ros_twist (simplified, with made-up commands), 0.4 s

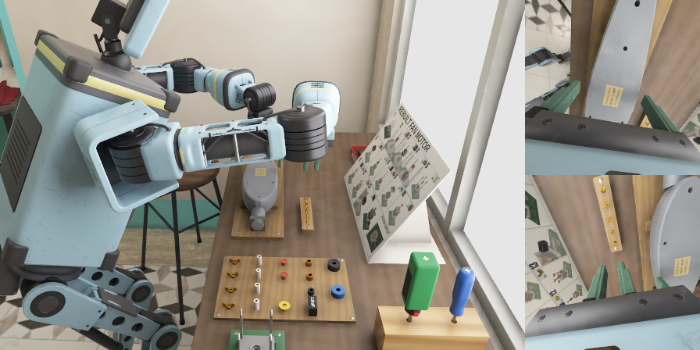R 567 -212 115, -1 -1 -100, -81 59 1, 20. L 486 -69 89, 0 1 -100, 81 -59 0, 110. Base. Camera -166 -1051 716, 49 72 -49, 83 -56 0

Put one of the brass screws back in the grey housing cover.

right_twist: {linear: {x: -0.047, y: -0.022, z: -0.140}, angular: {x: 0.00, y: 0.00, z: 0.00}}
right_gripper: {position: 0.020}
left_twist: {linear: {x: -0.119, y: 0.143, z: 0.080}, angular: {x: 0.00, y: 0.00, z: 0.00}}
left_gripper: {position: 0.110}
cmd_vel: {linear: {x: 0.000, y: 0.000}, angular: {z: 0.000}}
